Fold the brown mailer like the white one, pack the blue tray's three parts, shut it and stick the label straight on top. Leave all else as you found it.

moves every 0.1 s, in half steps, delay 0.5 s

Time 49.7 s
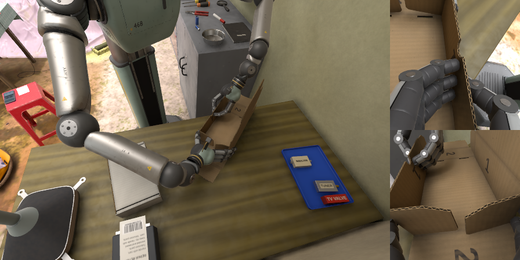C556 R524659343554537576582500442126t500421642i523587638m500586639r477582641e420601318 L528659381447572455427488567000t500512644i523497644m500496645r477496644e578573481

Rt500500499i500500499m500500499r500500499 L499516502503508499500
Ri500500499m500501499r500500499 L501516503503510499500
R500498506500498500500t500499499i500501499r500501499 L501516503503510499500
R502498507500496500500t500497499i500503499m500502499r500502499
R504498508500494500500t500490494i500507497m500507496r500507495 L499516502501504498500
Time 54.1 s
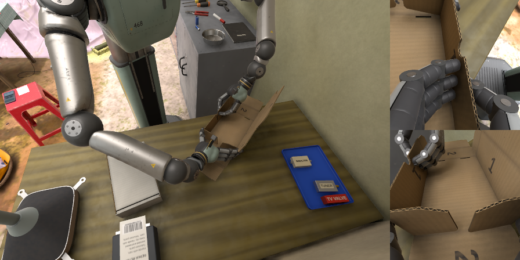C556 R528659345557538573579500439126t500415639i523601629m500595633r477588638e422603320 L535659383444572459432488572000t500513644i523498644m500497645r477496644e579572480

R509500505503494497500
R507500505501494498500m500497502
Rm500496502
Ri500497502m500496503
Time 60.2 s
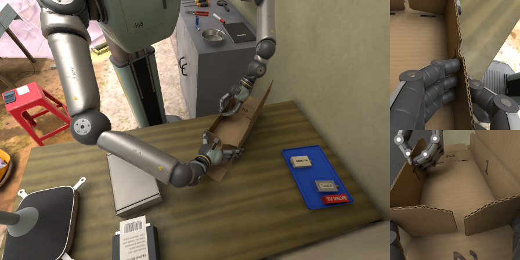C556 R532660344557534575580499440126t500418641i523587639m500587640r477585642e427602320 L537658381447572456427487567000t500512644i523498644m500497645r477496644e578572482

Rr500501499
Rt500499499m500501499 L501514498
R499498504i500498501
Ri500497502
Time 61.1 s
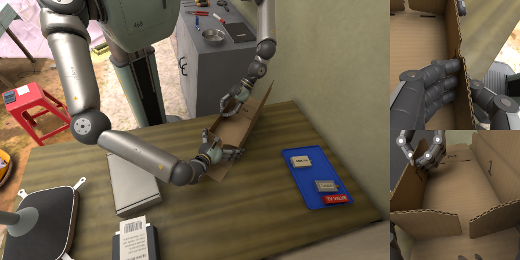C556 R532660345556534575580500440126t500416639i523594634m500593635r477591637e427602321 L538659381446572455427487567000t500513644i523498644m500497645r477496644e578572481

Ri500495503m500498501r500497502
Rt500497499i500499501m500505497r500489506
R501500503t500501501i500501499m500505496r500490505
R502500501t500503502i500501499
R502500501t500505503i500501499m500503497
R503500503r500494503
Rt500499499m500499500
Rt500505503i500496503m500497503r500490505
R502498505t500515506i500492505m500493505r500485507
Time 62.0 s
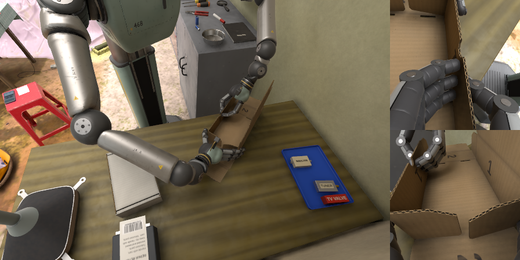C556 R532660345556534575580500440126t500414639i523593634m500596634r477589639e428602320 L538659381446572455427487567000t500513644i523498644m500497645r477496644e578572481

Rt500524508i500488506m500490506r500481508
Ri500491505m500491505r500480508
Rt500518506i500492504m500492503r500477509
Ri500493504m500495503r500476510
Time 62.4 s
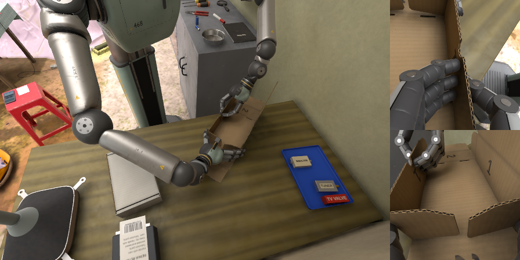C556 R532660345556534575580500440126t500417640i523594633m500597632r477588639e429602321 L538659381446572455427487567000t500513644i523498644m500497645r477496644e578572481

Rm500496502
Rm500496502 Lt500481491i500508497m500508497r500505498
R500502506i500494503 L495514502t500492497i500503499m500504499r500502499
R500504506 L495512502t500501500i500500501m500500499r500499500
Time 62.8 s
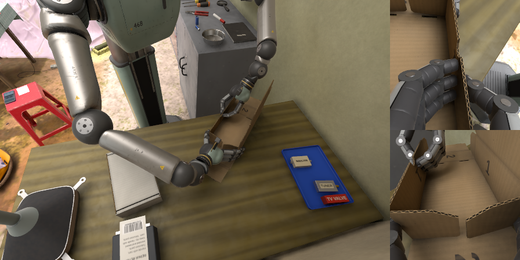C556 R533660344556534575580500441126t500427644i523588637m500588638r477585640e429601321 L538659380447572455427487567000t500512644i523496645m500497645r477497644e578572481

R501506504 L497510503i500499500m500499500
R499508504 L497506503r500499500
R497510501i500496502m500496502 L501498504t500500499i500499500m500499501r500498500
L506488508t500502500i500498500m500497500r500497500
R497510501 L516474516t500506500i500492500m500491500r500491501
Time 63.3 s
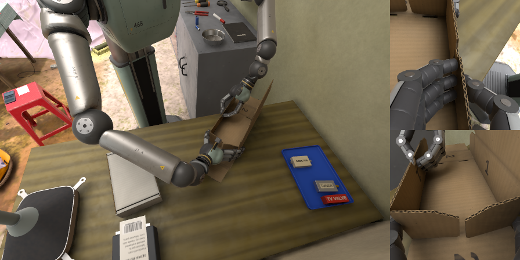C556 R533660344556534575580499441126t500426644i523587638m500586638r477584641e429601320 L538659381447571455426487567000t500513644i523495645m500497645r477497644e578572481

Ri500497502m500495503r500476509 L526458524t500512500i500486501m500485500r500486502
L528456529494504492500t500512500i500484501m500483501r500484502
L523460531486512485500t500513500i500485501m500485501r500484501
L513474536476524472500t500512501i500487501m500487501r500485501
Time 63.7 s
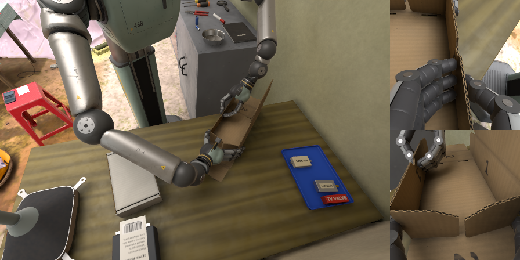C556 R533660345556534576581499441126t500426644i523586638m500586638r477584641e430601321 L538659382447572456427487567002t500515644i523493645m500495646r477496644e578572481

L503486539466534458500t500512501i500488501m500488501r500486501
L498492542462538453500t500512500i500489500m500488500r500488500
Rt500515505i500498501m500494503 L495494543458542449500t500508500i500492500r500492500
L498496542457542449500t500503500
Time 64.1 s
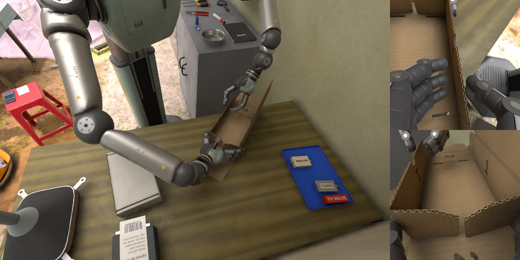C556 R533660345556534576581499441126t500426644i523587638m500586639r477584641e430601321 L544651387449573454428492569028t500525644i523479646m500480646r477481646e578568488

L501496539458542449500
Rt500517506i500496502m500492504r500474510 L511506529463540453500
L524516515472538460500
L540518495482528473500
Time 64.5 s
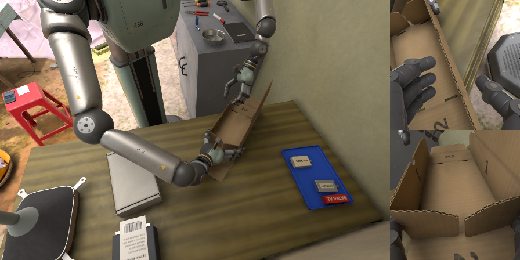C556 R533660345556534576581499441126t500426644i523587638m500586639r477584641e430601321 L545647395460575447451531581056t500539645i523465647m500465647r477465647e575564501

Ri500498501m500492503r500474509 L550510473491516484500e518504468
L544506454e526504450
L534502440
L512500434
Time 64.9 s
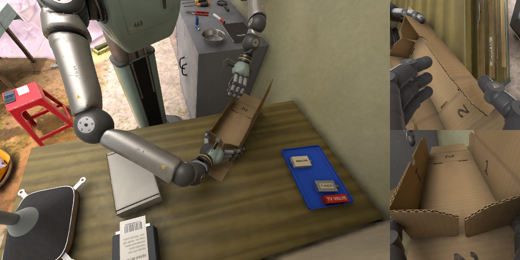C556 R533660345556534576581499441126t500426644i523587638m500585639r477584642e430601321 L547648403469571437494565576061t500540645i523462647m500462646r477462646e568562515

L494500432
L473498439t500499500
L455496448
Rt500517505i500499500m500491504r500473509 L442496465
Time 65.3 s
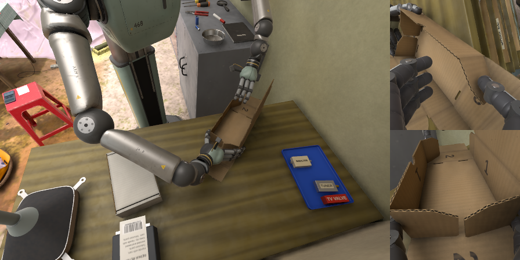C556 R533660345556534575580499440126t500425644i523586638m500585639r477583642e429602321 L557650396469570436509569572060t500540645i523462647m500462646r477462646e571563510

L442498484t500497499
L453498494
L472498501
L506498502t500498500
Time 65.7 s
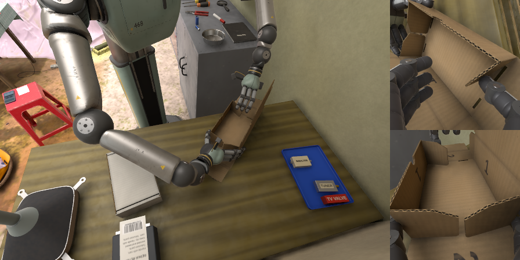C556 R533660344557534575580499440126t500425644i523587638m500585639r477584642e429602321 L554650382469570436508569572062t500541645i523462647m500462646r477462646e576566498

Ri500491505m500492504 L535500502e502488501
L559502512500500500500
L571502527
L570502542494510492500t500501500
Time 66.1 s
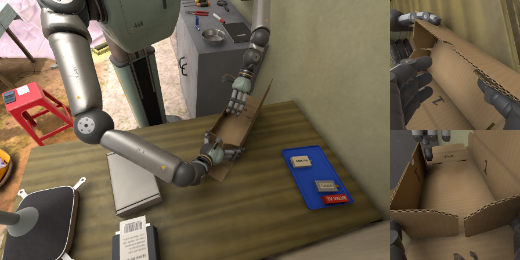C556 R533660345556534576581499441126t500425644i523586638m500584639r477583642e430601321 L544650379469570436509569572060t500540644i523462647m500462646r477462646e577568493

L563500550489520483500
L559500550478536471500t500502500
L554500545470554458500
L550502539467562450500
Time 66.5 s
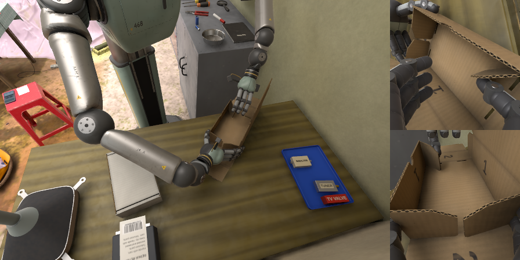C556 R533660345556534576581499441126t500424643i523584639m500583640r477582642e430601321 L553651381469570436509569572058t500538644i523462647m500462646r477462646e577566495

L551502537463564449500
Rt500518506m500493503r500476508 L552502527467560455500
L553502512472550458500e511492474
L546500489481536470500
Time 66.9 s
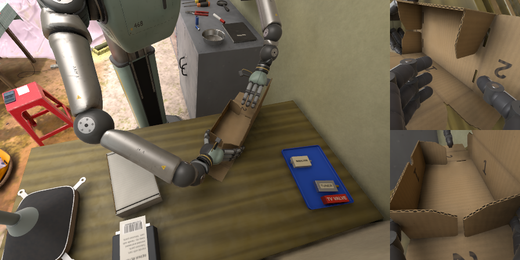C556 R533660345556534576581499441126t500424643i523584639m500583640r477582643e430601321 L567651391467568434534574558059t500539644i523462647m500462646r477462646e574564503

L534500470488524481500
L504502459493514489500
L472502458498506495500
L447500475501498498500
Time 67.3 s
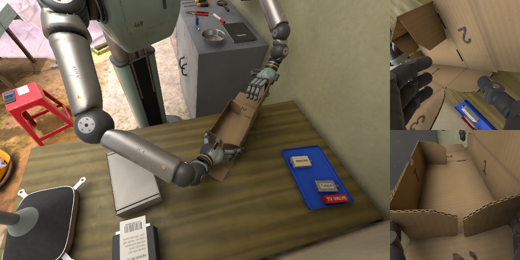C556 R533660345556534576581499441126t500424643i523584639m500583640r477582643e430601321 L578651398461564434577562515060t500539644i523462647m500462646r477462646e574563505

L436500495502492501500
L431502503501484503500
Ri500492504r500477508 L429500498503478503500
L431498480505474504500t500499501
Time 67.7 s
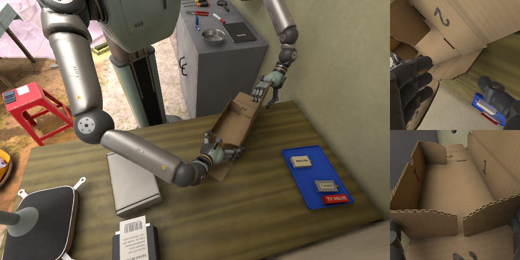C556 R533660345556534576581499441126t500424643i523584639m500583640r477582643e430601321 L583652392458564435585552496060t500539644i523462647m500462646r477462646e577563496

L437498461505472504500
L453500445503478503500e511510462
L466498435503486503500t500497500
Rt500522507i500493503m500497501r500483506 L484498431501494503500t500495500
